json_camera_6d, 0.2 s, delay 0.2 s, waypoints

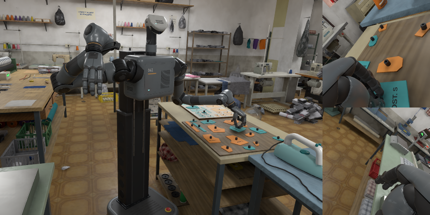R -238 -73 885, -4 96 28, 13 28 -95, 96, tips 17 -13 122, 29 106 123, 6 107 125, -18 107 121. L 520 124 1584, -4 96 27, -96 -12 27, 4, tips 17 -37 123, 24 -58 125, 6 -56 125, -13 -40 63. Base. Camera 583, 4 -96 -28
{"right": {"position": [-0.238, -0.073, 0.885], "rotation": [0.991, -0.001, 0.133, 0.128, 0.281, -0.951], "gripper": 0.096, "thumb": [0.017, -0.013, 0.122], "index": [0.029, 0.106, 0.123], "middle": [0.006, 0.107, 0.125], "ring": [-0.018, 0.107, 0.121]}, "left": {"position": [0.520, 0.124, 1.584], "rotation": [-0.290, 0.248, -0.924, -0.956, -0.119, 0.268], "gripper": 0.004, "thumb": [0.017, -0.037, 0.123], "index": [0.024, -0.058, 0.125], "middle": [0.006, -0.056, 0.125], "ring": [-0.013, -0.040, 0.063]}, "base": [0.000, 0.000, 0.000]}

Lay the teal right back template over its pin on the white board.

{"right": {"position": [-0.237, -0.073, 0.885], "rotation": [0.991, 0.001, 0.135, 0.129, 0.283, -0.950], "gripper": 0.096, "thumb": [0.017, -0.013, 0.122], "index": [0.029, 0.106, 0.124], "middle": [0.006, 0.107, 0.125], "ring": [-0.018, 0.107, 0.121]}, "left": {"position": [0.519, 0.081, 1.608], "rotation": [-0.085, 0.266, -0.960, -0.996, -0.062, 0.071], "gripper": 0.000, "thumb": [0.018, -0.044, 0.121], "index": [0.024, -0.053, 0.123], "middle": [0.006, -0.052, 0.123], "ring": [-0.013, -0.040, 0.058]}, "base": [0.000, 0.000, -0.001]}
